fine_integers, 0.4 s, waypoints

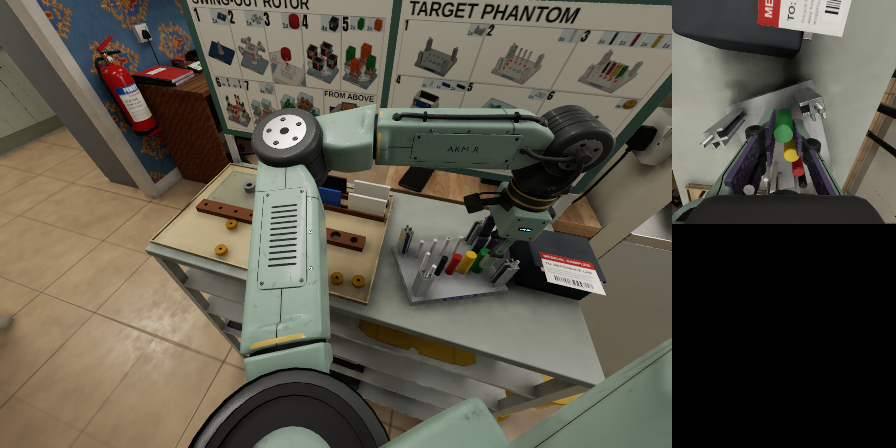R 394 -424 931, 0 0 -100, -83 55 0, 22. Base. Head -23 47. Camera 229 -31 1346, 63 -27 -73, -39 -92 0
39386,-42401,93081,14862,-27675,16,2177,0,0,0,-4007,8209

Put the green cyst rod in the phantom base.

39397,-42412,92898,14844,-27671,-13,3677,5,-4,3,-4004,8208
